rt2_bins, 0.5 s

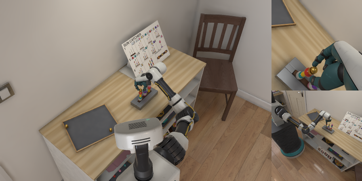R 517 -512 936, 0 -1 -100, 95 32 0, 10, tips 12 29 125, 19 63 126, 6 44 70, -10 40 62, -21 40 57. Base. Camera -227 303 2063, 48 -50 -72, -72 -70 0

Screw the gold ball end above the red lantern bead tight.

0 128 128 128 128 128 128 255 131 139 127 127 117 126 128 128 128 128 128 128 128 128 128 128 128 128
